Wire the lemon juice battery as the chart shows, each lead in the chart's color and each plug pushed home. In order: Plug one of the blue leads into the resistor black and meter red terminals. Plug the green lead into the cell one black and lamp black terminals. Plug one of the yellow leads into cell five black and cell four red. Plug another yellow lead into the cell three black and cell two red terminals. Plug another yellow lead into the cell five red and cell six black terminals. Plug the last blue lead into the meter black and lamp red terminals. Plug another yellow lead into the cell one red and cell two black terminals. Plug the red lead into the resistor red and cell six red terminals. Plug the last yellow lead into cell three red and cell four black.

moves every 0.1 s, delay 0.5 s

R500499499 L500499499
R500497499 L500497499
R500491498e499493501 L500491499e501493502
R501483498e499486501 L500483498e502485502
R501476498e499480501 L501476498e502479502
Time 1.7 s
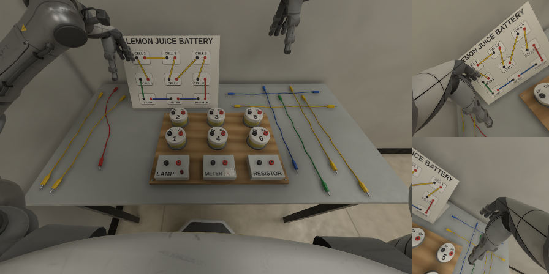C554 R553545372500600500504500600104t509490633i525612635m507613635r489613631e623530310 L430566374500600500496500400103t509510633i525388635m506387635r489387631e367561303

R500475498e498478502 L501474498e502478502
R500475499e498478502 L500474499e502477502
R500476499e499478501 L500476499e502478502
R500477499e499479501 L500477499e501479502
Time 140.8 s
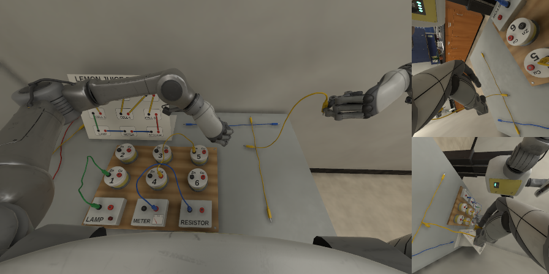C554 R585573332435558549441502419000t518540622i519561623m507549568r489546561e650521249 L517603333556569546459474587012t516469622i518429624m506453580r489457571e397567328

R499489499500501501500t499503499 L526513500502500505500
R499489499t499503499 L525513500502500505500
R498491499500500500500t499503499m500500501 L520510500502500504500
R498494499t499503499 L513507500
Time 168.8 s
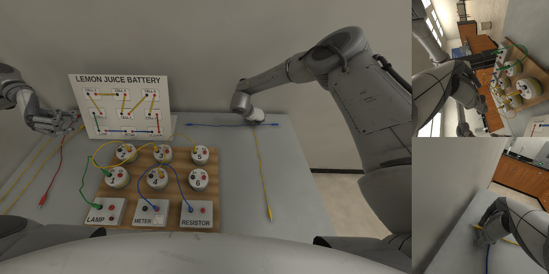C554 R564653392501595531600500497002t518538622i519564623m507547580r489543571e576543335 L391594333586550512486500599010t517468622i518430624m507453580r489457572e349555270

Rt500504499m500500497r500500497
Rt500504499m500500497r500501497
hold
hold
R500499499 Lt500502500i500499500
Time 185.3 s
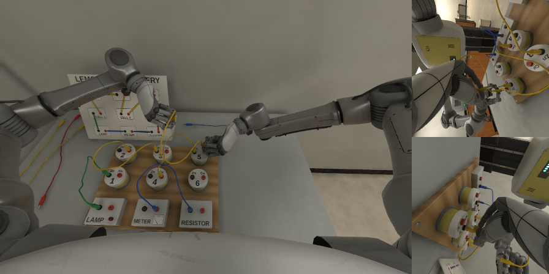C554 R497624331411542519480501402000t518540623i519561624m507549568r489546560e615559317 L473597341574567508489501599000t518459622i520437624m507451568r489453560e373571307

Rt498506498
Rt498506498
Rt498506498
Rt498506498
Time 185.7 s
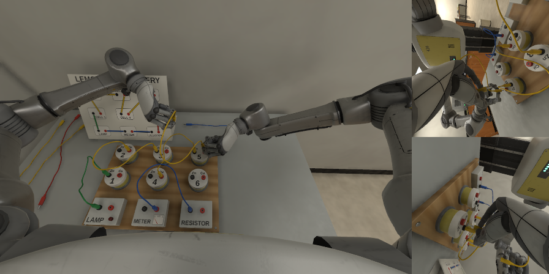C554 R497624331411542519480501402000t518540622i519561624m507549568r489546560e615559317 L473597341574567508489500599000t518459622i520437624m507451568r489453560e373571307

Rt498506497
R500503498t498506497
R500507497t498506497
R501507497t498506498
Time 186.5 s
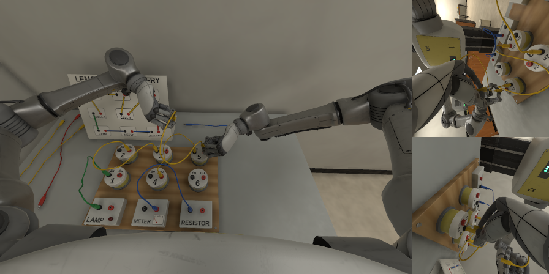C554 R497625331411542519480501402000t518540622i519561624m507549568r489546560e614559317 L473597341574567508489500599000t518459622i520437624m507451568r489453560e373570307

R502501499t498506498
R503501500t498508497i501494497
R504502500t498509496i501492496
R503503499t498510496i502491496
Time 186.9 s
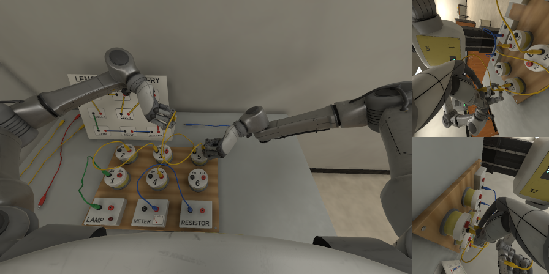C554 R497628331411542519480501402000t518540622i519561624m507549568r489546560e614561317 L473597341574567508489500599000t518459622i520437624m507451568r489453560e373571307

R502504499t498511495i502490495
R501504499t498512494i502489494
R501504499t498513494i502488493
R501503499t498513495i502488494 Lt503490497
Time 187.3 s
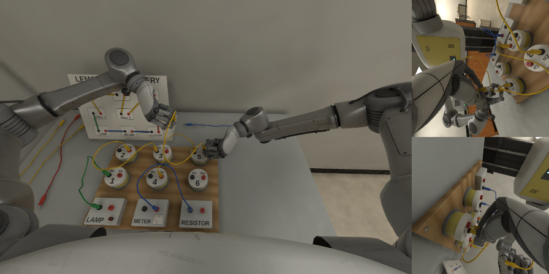C554 R498629331411542519480501402000t518540623i519561623m507549568r489546560e615562317 L473597341574567508489500599000t518459622i520437624m507451568r489453560e373571307

Rt498513495 Lt503490497
Rt498513495 Lt503490497
Rt498513494 Lt503490497
Rt499511495i502490495 Lt503490497
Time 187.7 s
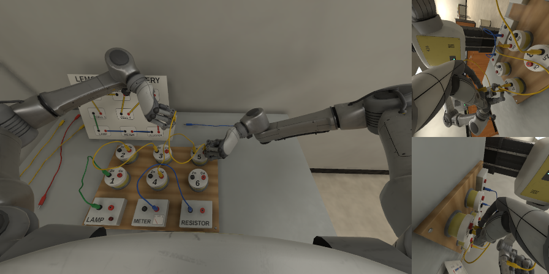C554 R498630331411542519480501402000t518540622i519561623m507549568r489546560e615563317 L473597341574567508489500599000t518459622i520437624m507451568r489453560e373571307

R501500499t500504498i501496498 Lt503490497
Rt500499500i500501500 Lt503490497
R500499499 Lt503490497
Rt500499500i500501500 Lt504490497
R500493499t500499500i500501500 Lt504490497
R500488499t499497500i499503500e500490502 Lt504490497
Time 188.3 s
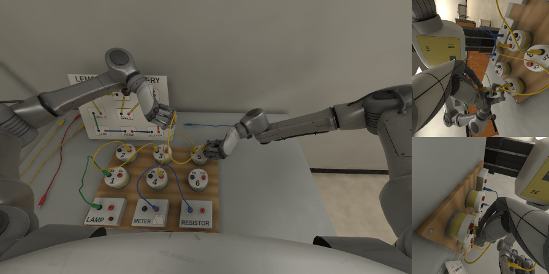C554 R498630331411542519480501402000t518540622i519561624m507549568r489546560e615563317 L473597341574567508489500599000t518459622i520437624m507451568r489453560e373571308

R499485498t499496500i499504500 Lt504490497
R498485498t500499500i500501500m500500501r500500501 Lt504490497
R498490499t500499500m500499505r500498505 Lt504490497
R498496499t500501500i500499500m500500506r500499506 Lt504490497
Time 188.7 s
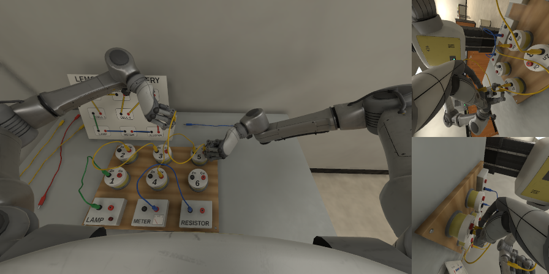C554 R498630331411542519480501402000t518539622i519562624m507549568r489546560e614563317 L473597341574567508489501599000t518459622i520437624m507451568r489453560e373571307

Rm500500506r500499506 Lt504490497
Rm500501504r500499506 Lt504490497
Rt500502500i500499500m499499506r500499505 Lt504490497
R500500499t501505500i501495500 Lt504490497
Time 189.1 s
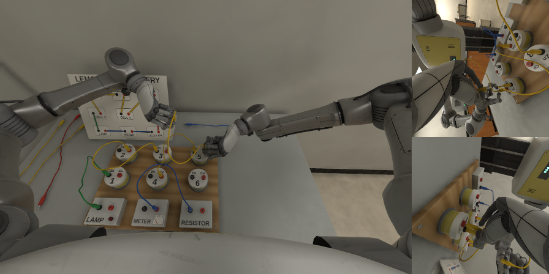C554 R498624331411542519480501402004t517536622i519565624m507548569r489546561e615559317 L473597341574567508489501599000t518459622i520437624m507451568r489453560e373570307

Rt501505500 Lt504490497
R500499499t501505500i501495500 Lt504490497
Rt500499500i500495500m500500501 Lt504490497
Rt500503499i500497499 Lt504490497
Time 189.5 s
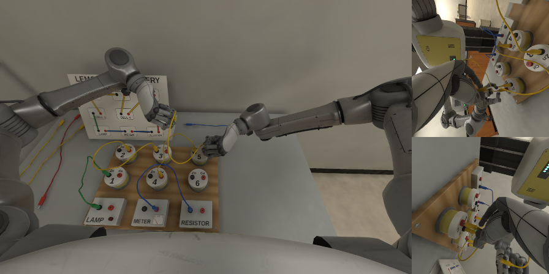C554 R497624331411542519480501402003t517537622i519564624m507548576r489544569e615558317 L473597341574567508489501599000t518459622i520437624m507451568r489453560e373570307

Rt501508497i501493496m500500498r500500498 Lt504490497
Rt502512496i502491495m500500496r500500497 Lt504490497
Rt501512496i502490495r500500497 Lt504490497
R500502499t501511496m500500497r500500497 Lt505490497
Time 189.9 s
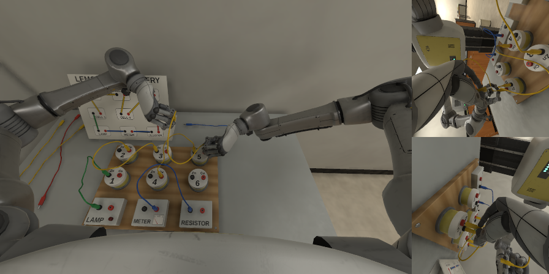C554 R497624331411542519480501402000t518541623i520561624m506547580r489544571e615559317 L473597341574567508489501599000t518459622i520437624m507451568r489453560e373570307

R500504499t501511496m500500497r500500497 Lt505490497
R500506499t501511496m500500497r500500497 Lt505490497
R500508499t501511496m500500497r500501497 Lt505490497
R499509499t501511496m500500497r500501497 Lt505490497
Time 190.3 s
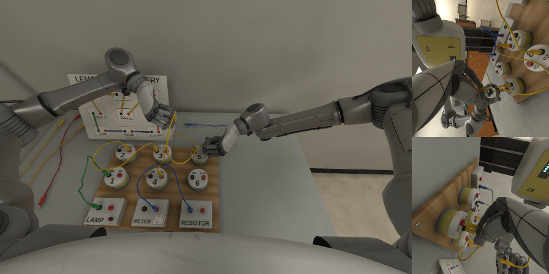C554 R497624331411542519480501402000t518542622i520559624m506547577r489544569e615559317 L473597341574567508489501599000t518459622i520437624m507451568r489453560e373570307

R499509499 Lt505490497
R498509499t501511496m500500497r500501497 Lt505490497
R498511500 Lt505490497
R498511500 Lt505490497
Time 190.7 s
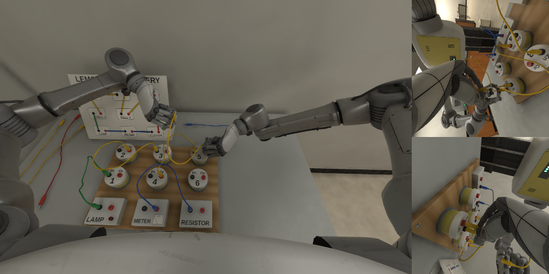C554 R497625331411542519480501402000t518542622i520559624m507547573r489544565e614559318 L473597341574567508489500599000t518459622i520437624m507451568r489453560e373571308

Rt501508498i501494498m500502499r500501500 Lt505490497
Rt500506499i500496499m500501501r500500502 Lt505490497
Rm500500503r500499503 Lt505490497
Rm500500502r500499503 Lt505490497
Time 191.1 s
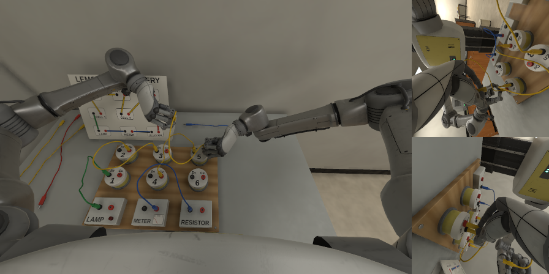C554 R497626331411542519480501402000t518541622i520558623m507547570r489545561e614561318 L473597341574567508489500599000t518459622i520437624m507451568r489453560e373571308

Rt500503499i500499499m500500502r500499503 Lt505490497
R498509499t499497500i499505500m500500505r500499505 Lt505490497
R499507499t499492500i499510501r500499506 Lt505490497
R499502499t499492500i499509501r500499506 L500500498t505490497
R499494498t499494500i499506501m500500502 L504502490t505490497
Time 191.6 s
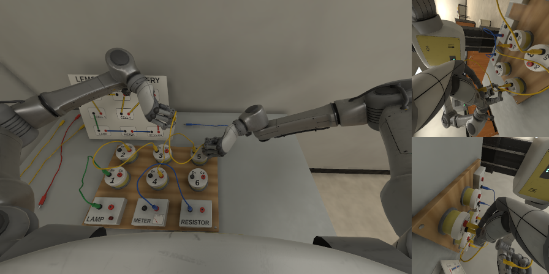C554 R497626332411542519480501402000t518541622i519559623m507548570r489546562e613561319 L472597341574567508489500599000t518459622i520437624m507451568r489453560e373571308

R502492497500500500500t500497500m500500502 L508506480t505490497
R508490496m500500502 L514511469501499500500t505490497
R513487496t500501500m500500502 L519516460t505490497
R519482495m500500502 L522519456500499500500t505490497
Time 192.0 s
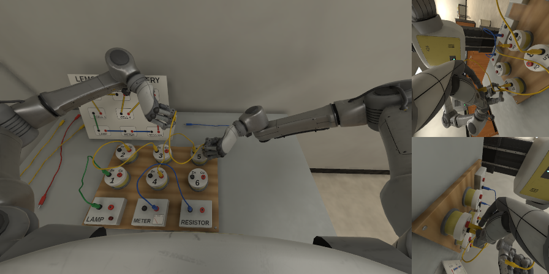C554 R497628331412543519479501402003t517537622i519564623m507547575r489544568e613561318 L473597341574567508489501599000t518459622i520437624m507451568r489453560e373571308

R523477493500499499500m500500502 L523520454500499500500t505490497
R522469491499499496500i500499499m500500502e514465491 L522520455500499499500t505490497
R519461489498498494500e509454493 L520520458500499499500t505490497
R516456488498498492500e508452491 L515523467t505490497
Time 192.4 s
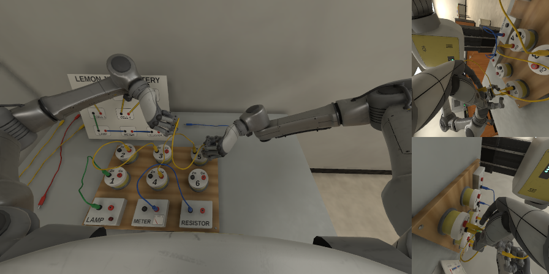C554 R498625330412543519479501402012t516531622i518570624m507547577r489543572e615559317 L476600333574567509488500599000t518459622i520437624m507451568r489453560e372572305

R514456488498498492500e505456490 L510525478t505490497
R510466491498498494500 L505527488t505490497
R507478494498498496500 L502526495t505490497
R503490497 L500520499t505490497
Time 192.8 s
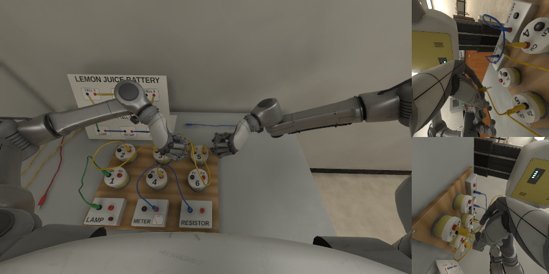C554 R506616328413545518480501402011t517532622i518570624m507547580r489543572e622549312 L485608315574567511486499599000t518459622i520437624m507451568r489453560e371579302

R501496498 L500513500t505490497
L500506499t505490497
Lt505490497
Lt501489496i501513494
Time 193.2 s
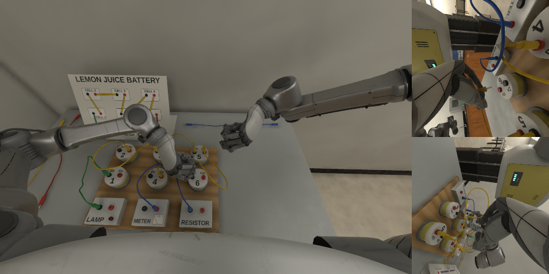C554 R513599324417554515482500402010t517532622i518570623m507547580r489543572e625531308 L490619305574566511486500599000t518459622i520437624m507451568r489453560e372586300

Lt501489496
Lt501489496
Lt501489496
Lt501489496
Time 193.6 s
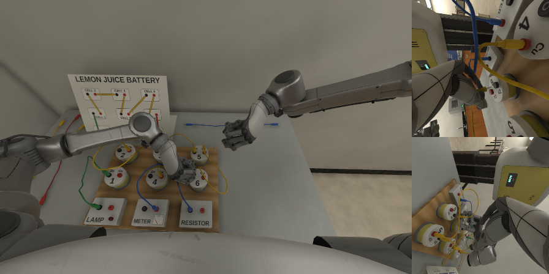C554 R514597323418556514483500401010t517532622i518570623m507547580r489543572e626528307 L490626305574566511486500599000t518459622i520437624m507451568r489453560e373589298

Lt501489496
L501500498t501489496
L501501498t501489496
L501502498t501489496
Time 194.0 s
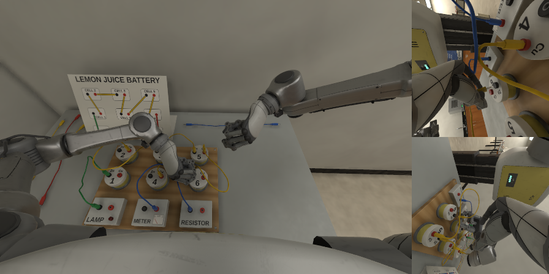C554 R514597323418556514483499401010t517532622i518570623m507547580r489543572e626528307 L490626305574567511486500599000t518459621i519437624m507451568r489453560e373589298

L500503498t501489496
L499503498t501489496
L499504498t501489497
L499504499t501489497
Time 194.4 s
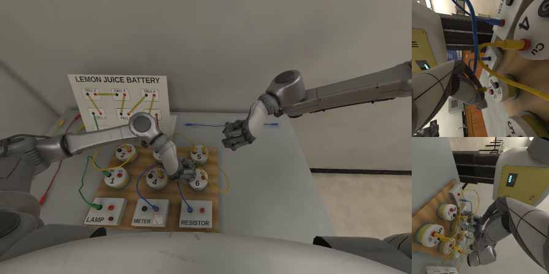C554 R514597323418556514483500401010t517532622i518570623m507547580r489543572e626528307 L490626305574567511486500599000t518459621i519437624m507451568r489453560e373589298

L499504499t501489497
L499503499t501489496
L498501498t501489496
L497501498t501489496
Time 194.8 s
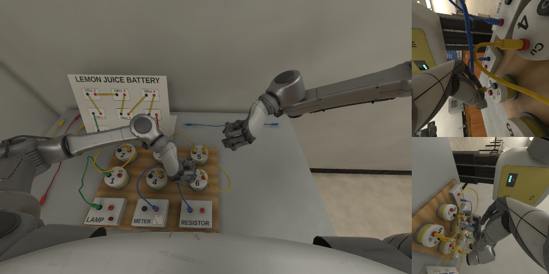C554 R514597323418556514483499401010t517532622i518570623m507547580r489543572e626528307 L490627305574567511486500599000t518459621i519437624m507451568r489453560e373590297

L495501498t501489497
L495502498t501489497
L497502498t501489497
L499502499t501489496
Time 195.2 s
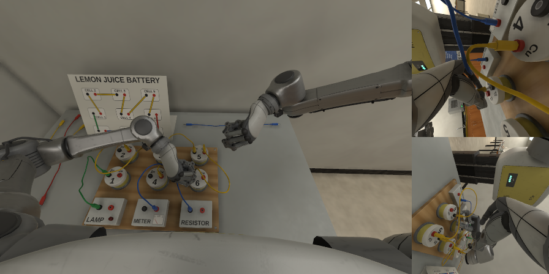C554 R514597323418556514483500401010t517532622i518570623m507547580r489543572e626528307 L490629305574566511486500599000t518459621i519437624m507451568r489453560e373591297

Lt501489496
Lt501489496
Lt501489496
Lt501489496
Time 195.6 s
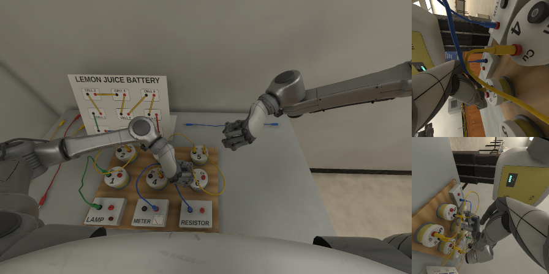C554 R514597323418556514483500401010t517532622i518570623m507547580r489543572e625528307 L488629304574566511486500599000t518459621i519437624m507451568r489453560e372591295

Lt501489496
Lt502481492i504521487m500500501r500501501
Lt503473487i506528481
L500501499t503473486i506528480
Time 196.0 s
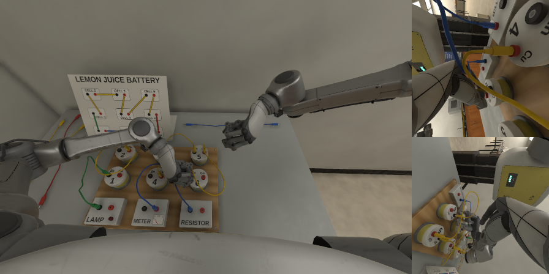C554 R514597323418556514483499401010t517532622i518570623m507547580r489543572e625528307 L488630304574566511486500599000t518459621i519437624m507451568r489453560e371591295

L500504499t503473486r500499499
L500505499t503473486i506528480m500500499
L501506499t503473487
L501507499t503472486i506528481
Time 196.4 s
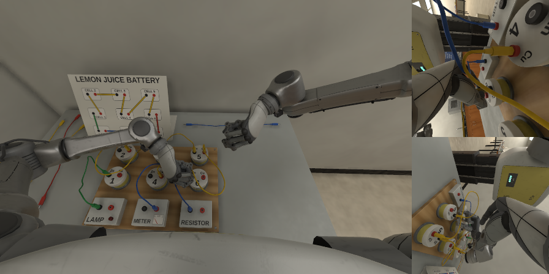C554 R514597323418556514483500401010t517532622i518570623m507547580r489543572e625528307 L488630304574566511486500599000t518458621i519437624m507451568r489454561e371591295

L501507499t503472486
L501508500t503472486
L502509500t503472487
L502509500500499501500t503473487
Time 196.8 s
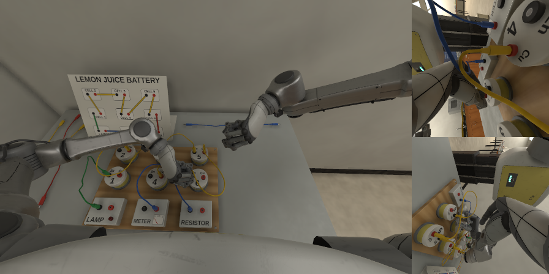C554 R514597323418556514483500401010t517532622i518570623m507547580r489543572e625528307 L488631304574566511486500599000t518458621i519438623m507451568r489453560e372591295

Lt503472487i506527482
Lt503472487
Lt503472487i506527483
L501507500t503472487
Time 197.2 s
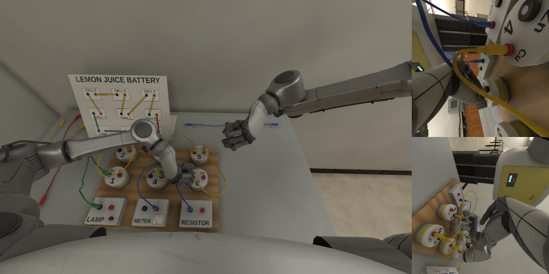C554 R514597323418556514483500401010t517532622i518570623m507547580r489543572e626529308 L489632305574566511486500599000t518458620i519438623m507451568r489453560e372592295

R500496500 Lt502476490i505523486m500500501r500501501
R500492500 Lt500490496i502511494m500501506r500502505
R500485500 L501505500t499505501i500497500m500502509r500502507
R500478499 L500504500t498509502i499493501m500501506r500502510
R500478499 L500500499t498510502i499492502m500500503r500502509
